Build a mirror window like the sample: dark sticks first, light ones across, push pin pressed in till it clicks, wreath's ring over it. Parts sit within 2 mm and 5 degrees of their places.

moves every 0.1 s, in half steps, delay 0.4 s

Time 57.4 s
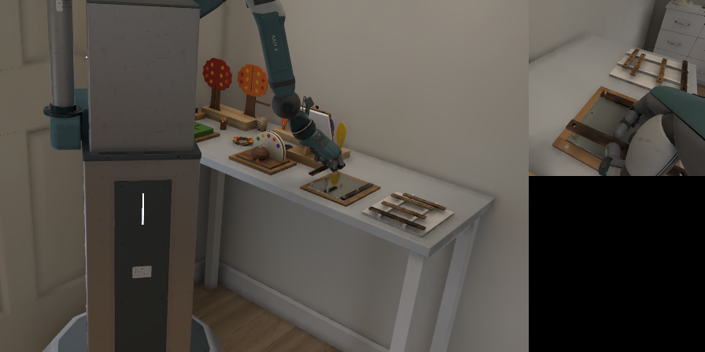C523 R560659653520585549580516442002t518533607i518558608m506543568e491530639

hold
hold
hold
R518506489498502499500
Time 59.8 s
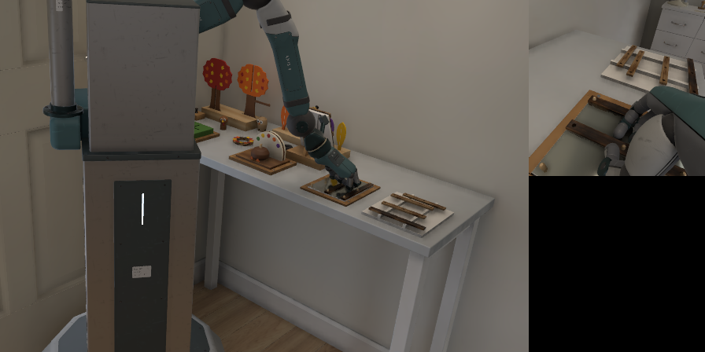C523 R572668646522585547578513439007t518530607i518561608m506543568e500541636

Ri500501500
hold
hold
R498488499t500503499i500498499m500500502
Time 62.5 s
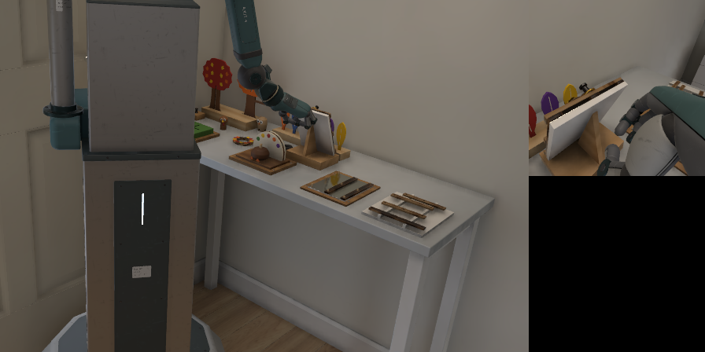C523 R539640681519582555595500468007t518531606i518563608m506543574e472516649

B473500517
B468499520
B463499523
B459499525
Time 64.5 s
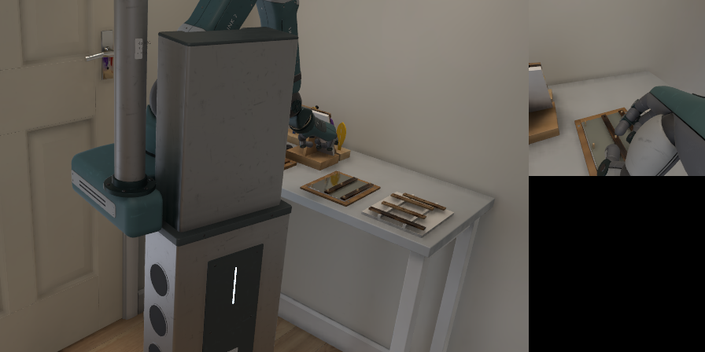C523 R549640632492582557599500515007t518531606i518563608m506543574e503516575

B422496548
B422496549
B422496548
B424496547
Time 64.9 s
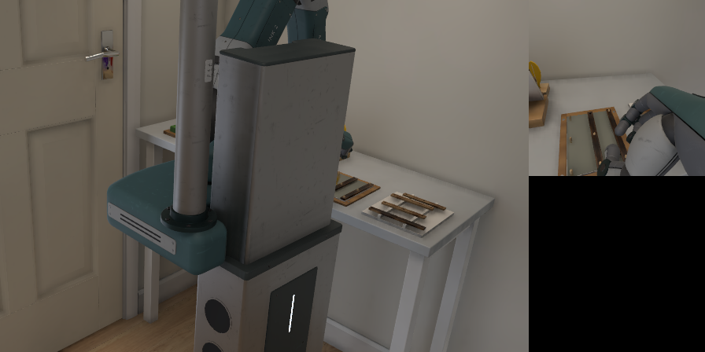C523 R556640619484582556596500527007t518531606i518563608m506543574e519516555

B426497546
B429497545
B431497544
B433497543
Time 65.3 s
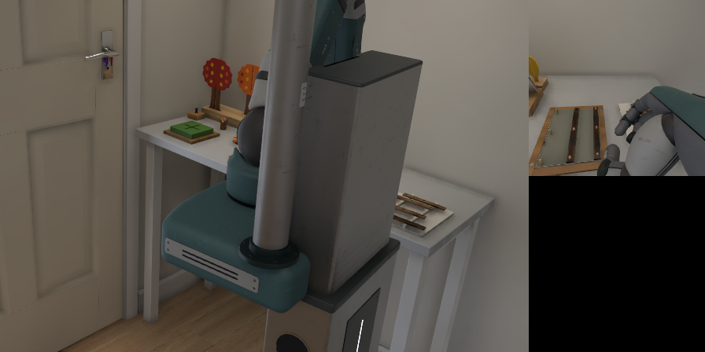C523 R567640605476582553591500542007t518531606i518563608m506543574e539516538

B435497540
B439497538
B443497535
B446498533
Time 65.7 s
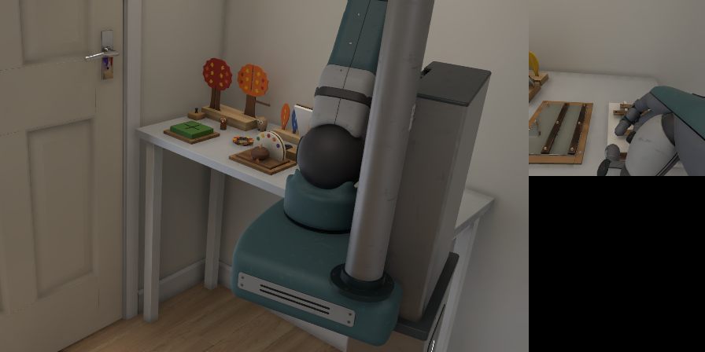C523 R576640597470582549585500552007t518531606i518563608m506543574e558516525

B450498529
B454498527
B458499524
R500500500 B462499520
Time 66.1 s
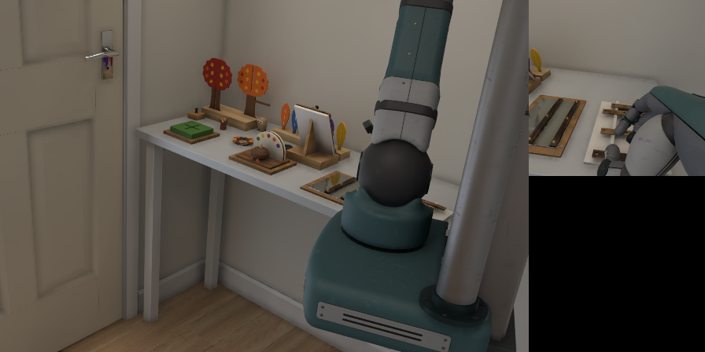C523 R585640590465582546579500561007t518531606i518563608m506543574e575516516

B467499518
R502500501 B472499516
B477499511
B482500508
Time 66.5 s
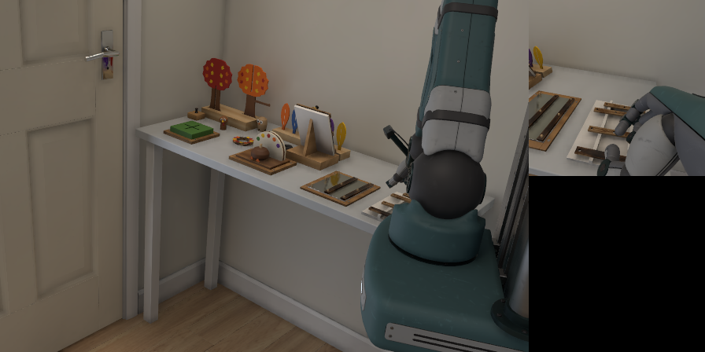C523 R593640585461582543574500567007t518531606i518563608m506543574e589516511

B487500506
B492500505
hold
hold
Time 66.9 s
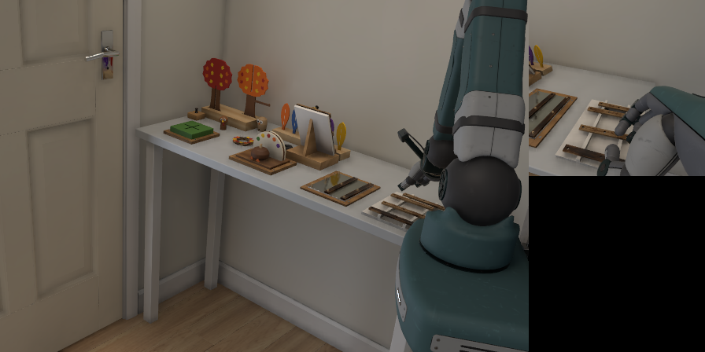C523 R598640583459582541571500570007t518531606i518563608m506543574e597516508

hold
R496512518498498499500 B500500500
R492528537499496497500
R486546554497492497500
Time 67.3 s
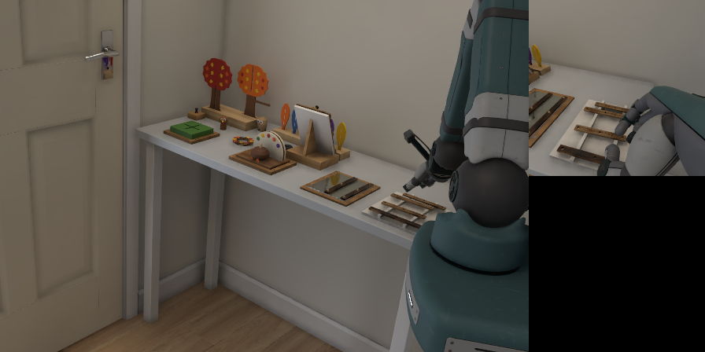C523 R599640582459582541571500571007t518531606i518563608m506543574e598516508

R484554562497492497500
R486550556497492497500
R491540541497494497500
R495522522499496497500
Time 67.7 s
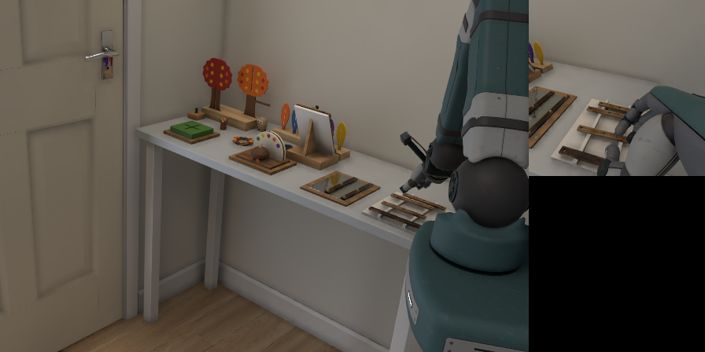C523 R597647590459583538568500573007t518531606i518563608m506543574e598521515

hold
hold
R500500500
R500502500
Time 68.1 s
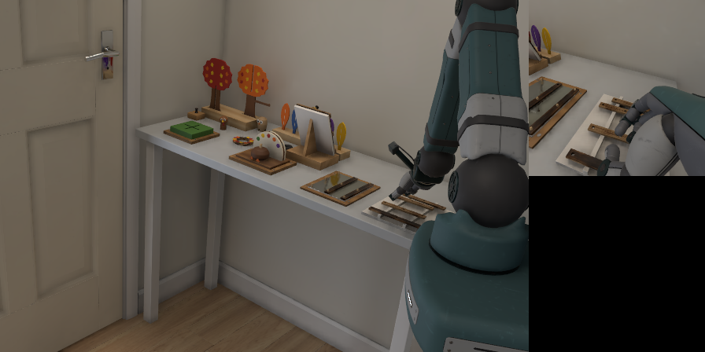C523 R596654597459584535565500576007t518531606i518563608m506543574e598529524

R499514497499498497500
R496528492497496497500
R494542492497494497500
R496548492497496497500
R499544496497496497500
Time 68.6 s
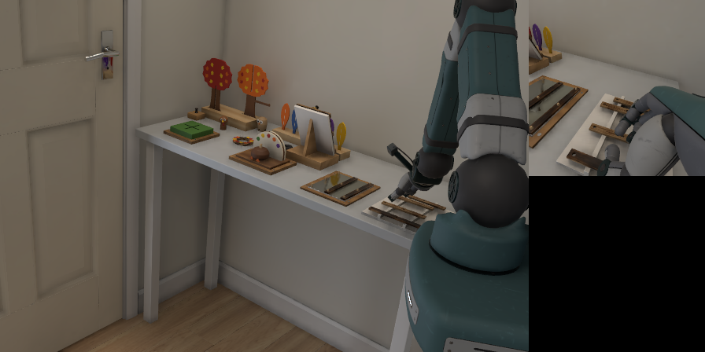C523 R595655597459585535565500576007t518531606i518563608m506543574e598530524

R501534498
R500520500
R500510500
hold
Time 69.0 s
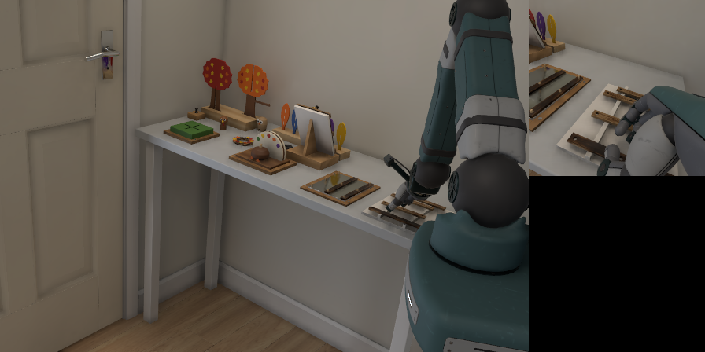C523 R595663596460586531562500578007t518531606i518563608m506543574e598535529

hold
Rt500505500i501495500
hold
Ri501495500
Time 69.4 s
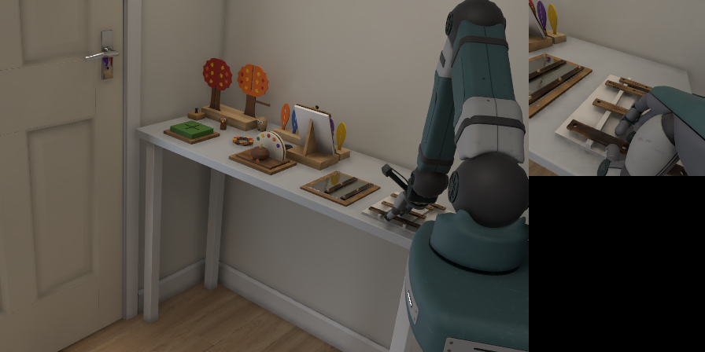C523 R595666596461587531562500579007t518531606i518563608m506543574e598538531

Rt500501500i500497500
Rt500499499i500498498
Rt500501498i500496497m500500497
hold
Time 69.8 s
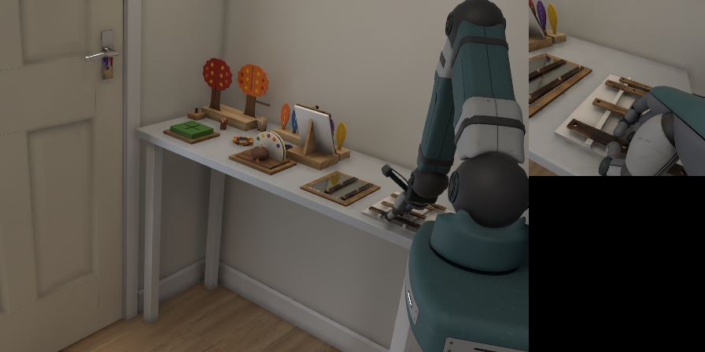C523 R595666596461587531562500579002t518534607i519559609m506543574e598538531

Rt500504498m500500497
R500498500m500500497
Rm500500497
R500498500m500500497
Rm500500497
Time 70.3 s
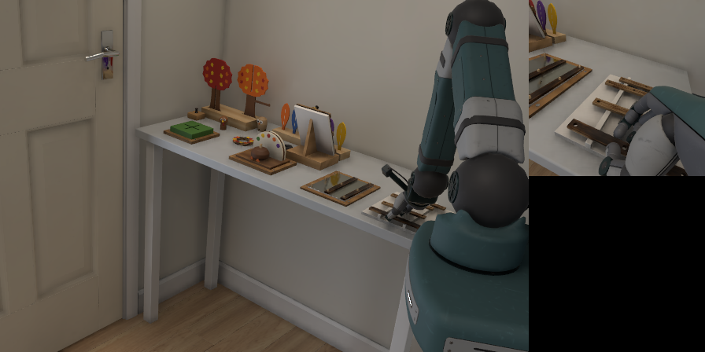C523 R595666596461587531562500579002t518533606i518558607m506543571e598538531

hold
R500496500m500500497
R500478500
R504460499502502501500
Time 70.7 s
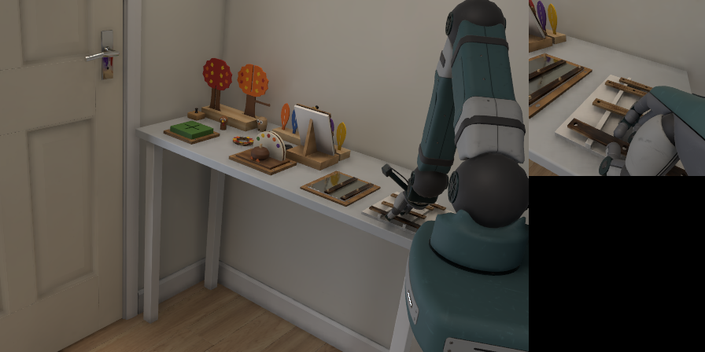C523 R595666596461587531562500579002t518534606i518559607m507544568e598538531

R528452499505510504500
R557456500506520506500
R582474500508528509500
R597492500511532512500
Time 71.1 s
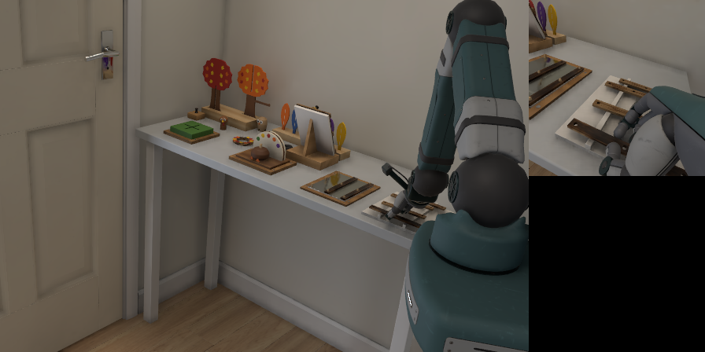C523 R595663596461587531562500578002t518534606i518559607m507544565e598534529

R601500500511532512500
R597502500511530510500
R580502499510526508500
R561502499509518505500
